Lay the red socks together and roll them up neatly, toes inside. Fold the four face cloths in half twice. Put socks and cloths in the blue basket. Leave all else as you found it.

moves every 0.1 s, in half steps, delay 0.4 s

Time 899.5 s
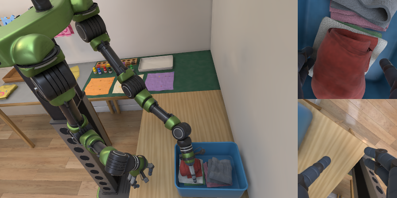C542 R453718360500600500418500442060t500461645i512538647m488538647e379681409 L511747385511599499510498400122t500570646i512431647m488431647e446660460

L498468503499500502500
L499456502
L499452502
L498452503499500502500
L498452503498500503500
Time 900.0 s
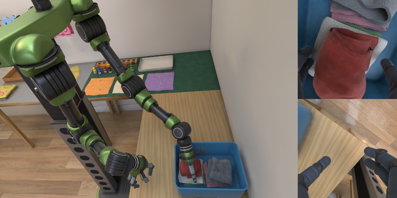C542 R453718360500600500418500442060t500461645i512538647m488538647e379681409 L511746385511599499509498400123t500571646i512431647m488431647e446660461

L500452503
L502452504498502503500
L507450505498504503500
L509448504497506505500
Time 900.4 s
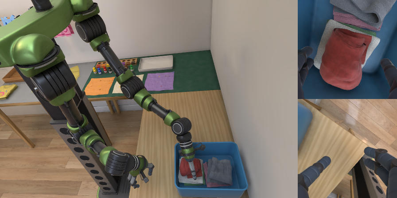C542 R453718360500600500418500442060t500461645i512538647m488538647e379681409 L511738385510599498510497400123t500571646i512431647m488431647e444663463

L514448505
L517448507499504504500
L519448508499504504500
L519450508499504504500
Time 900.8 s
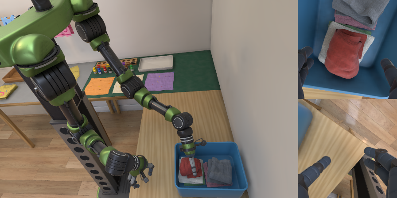C542 R453718360500600500418500442060t500461645i512538647m488538647e379681409 L512730386508600497508496400123t500571646i512431647m488431647e444664464

L513464506
L507480505499502502500
L499494504
hold
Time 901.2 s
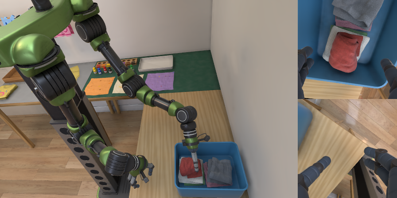C542 R453718360500600500418500442060t500461645i512538647m488538647e379681409 L515721387505600496506495400123t500571646i512431647m488431647e446662464

hold
L496492524500498500500
L492484546
L490478564500496500500
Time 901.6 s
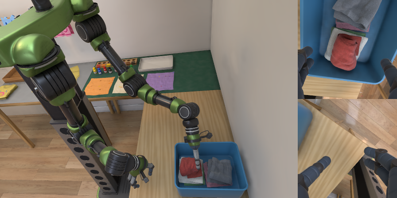C542 R453718360500600500418500442060t500461645i512538647m488538647e379681409 L517718387504600495504495400123t500571646i512431647m488431647e448661464

L489476568500496500500
L485478570500496500500
L484480572500496500500
L483484573500496500500
L482488575500496500500
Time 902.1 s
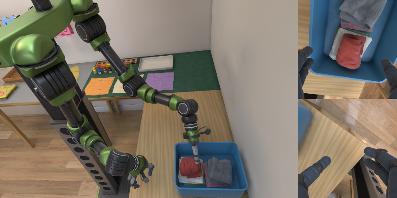C542 R453718360500600501418500442060t500461645i512538647m488538647e379681409 L516716393504600495506495400123t500571646i512431647m488431647e446665468

L481490577502494501500
L480492578502492501500
L477492579500490500500
L474494579500488500500
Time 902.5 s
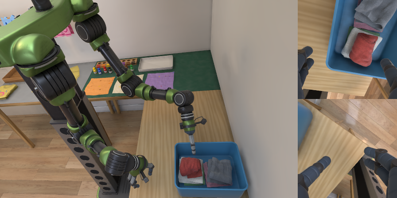C542 R453718360500600501418500442060t500461645i512538647m488538647e379681409 L514712405504600495508494401123t500571646i512431647m488431647e441671476

L471494580500490500500
L472496583502490501500
L469496583502490501500
L468496585500490500500
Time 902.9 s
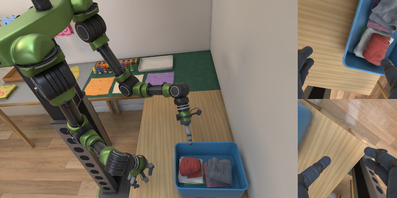C542 R453718360500600501418500442060t500461645i512538647m488538647e379681409 L510711418504600495513495401123t500571646i512431647m488431647e434675484

L464496587500490500500
L461496587500490500500
L460496589502490501500
L457496590502490501500
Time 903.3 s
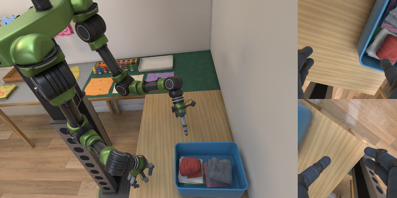C542 R453718360500600500418500442060t500461645i512538647m488538647e379681409 L506710432505600495519495402123t500571646i512431647m488431647e426680491

L456496591502490501500
L453498592500490500500
L452498593500488500500
L451498595501488498500
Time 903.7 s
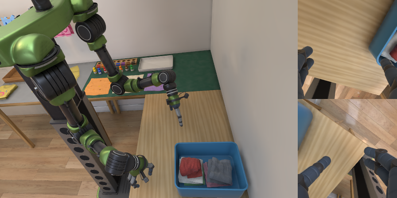C542 R453718360500600500418500442060t500461645i512538647m488538647e379681409 L499710448505600495525494403123t500571646i512431647m488431647e416682498

L450498597503490500500
L447498597502490501500
L446498599502490501500
L447498594500490500500
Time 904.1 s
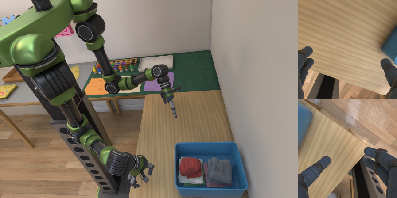C542 R453718360500600500418500442060t500461645i512538647m488538647e379681409 L492709464505600495531494405123t500571646i512431647m488431647e405684504

L462500566
L479500534
hold
hold
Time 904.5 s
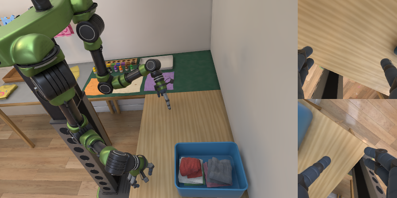C542 R453718360500600500418500442060t500461645i512538647m488538647e379681409 L483709481506600496537494407123t500571646i512431647m488431647e392683505

hold
hold
hold
hold
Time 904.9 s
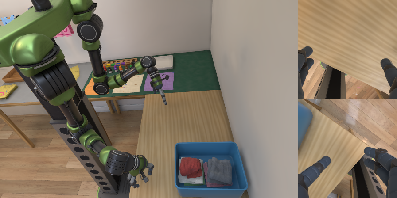C542 R453718360500600500418500442060t500461645i512538647m488538647e379681409 L478709489506600496540494408123t500571646i512431647m488431647e386682504

hold
hold
hold
hold
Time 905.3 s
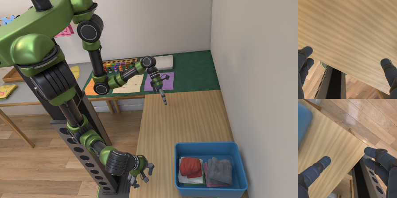C542 R453718360500600500418500442060t500461645i512538647m488538647e379681409 L478709489506600496540494408123t500571646i512431647m488431647e387682504

hold
hold
hold
hold
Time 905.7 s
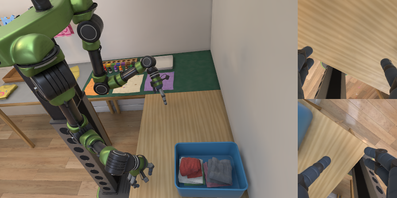C542 R453718360500600500418500442060t500461645i512538647m488538647e379681409 L478709489506600496540494408123t500571646i512431647m488431647e387682504

hold
hold
hold
hold
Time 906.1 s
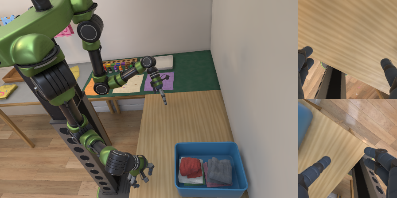C542 R453718360500600500418500442060t500461645i512538647m488538647e379681409 L478709489506600496540494408123t500571646i512431647m488431647e387682504

done
